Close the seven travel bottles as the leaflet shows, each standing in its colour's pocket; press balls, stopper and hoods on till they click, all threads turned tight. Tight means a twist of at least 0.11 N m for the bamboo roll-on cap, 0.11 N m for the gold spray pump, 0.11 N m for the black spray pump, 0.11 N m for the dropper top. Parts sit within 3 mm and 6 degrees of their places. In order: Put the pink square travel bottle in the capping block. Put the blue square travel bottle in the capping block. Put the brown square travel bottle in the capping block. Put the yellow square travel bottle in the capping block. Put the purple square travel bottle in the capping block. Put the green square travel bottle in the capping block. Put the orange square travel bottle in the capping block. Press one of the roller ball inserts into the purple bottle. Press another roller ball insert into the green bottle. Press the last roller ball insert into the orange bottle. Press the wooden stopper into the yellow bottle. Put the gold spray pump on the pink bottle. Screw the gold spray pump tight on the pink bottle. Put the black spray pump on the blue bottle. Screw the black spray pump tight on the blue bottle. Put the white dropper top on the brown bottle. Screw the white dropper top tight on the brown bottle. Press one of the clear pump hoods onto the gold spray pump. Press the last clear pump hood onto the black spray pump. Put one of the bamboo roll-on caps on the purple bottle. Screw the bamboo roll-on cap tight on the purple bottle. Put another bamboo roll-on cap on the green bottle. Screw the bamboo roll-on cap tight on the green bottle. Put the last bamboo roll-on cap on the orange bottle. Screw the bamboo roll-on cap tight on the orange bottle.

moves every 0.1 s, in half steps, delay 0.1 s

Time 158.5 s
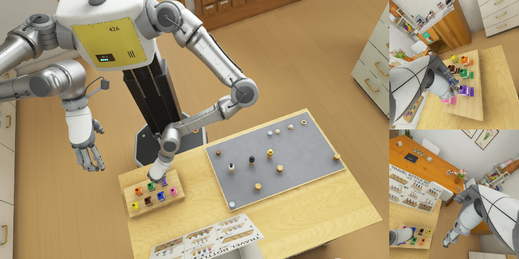C559 R402678338500600500506500400104t509490633i525612635m507613635r489613631e313631363 L420789354500600500565500576001t517461634i517436635m507452568r489454560e514716409

L499508501t500480493
L497508500t500480493
L499510501t500480493
L499510501t500480493
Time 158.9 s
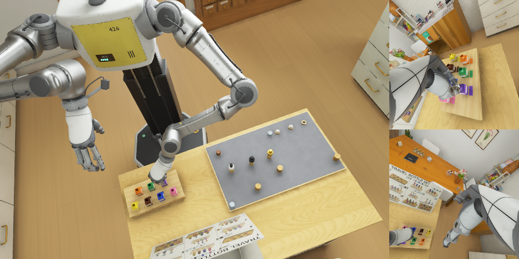C559 R402678338500600500506500400104t509490633i525612635m507613635r489613631e313631363 L420791354500600500565500576001t517461634i517436635m507452568r489454560e514717410

L499510501t500480493
L500512503t499480493
L500514503t499479492
L500518503t499479492
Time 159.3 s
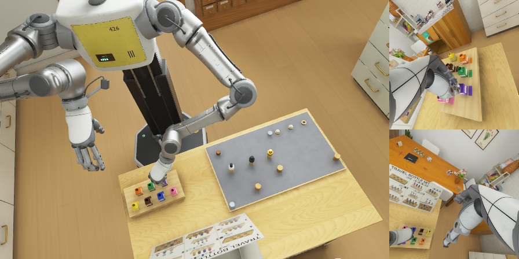C559 R402678338500600500506500400104t509490633i525612635m507613635r489613631e313631362 L420792354500600500565501576001t517462634i517436635m507452568r489454560e513718411

L500522503t499479492
L501522504t502479493i503518494
L500498503t502479493
Lt502479493
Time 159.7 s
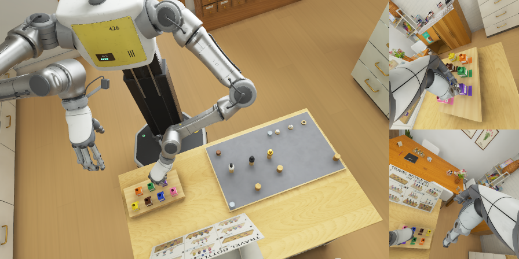C559 R402678338500600500506500400104t509490633i525612635m507613635r489613631e313631362 L420793354499600499565501576002t516462634i517437634m507452568r489454560e513719411

Lt502479493i503519493
L500502503t502479493
Lt502479493
Lt502479492
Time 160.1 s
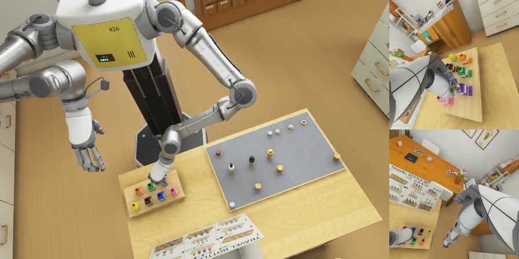C559 R402678338500600500505500400104t509490633i525612635m507613635r489613631e313631362 L420792354500600500565500576001t517461635i517436635m507452568r489454560e513718410

L500500503t501490497i502510497
L499498501t500501500i500501500
L497496500i500499500
L497494500
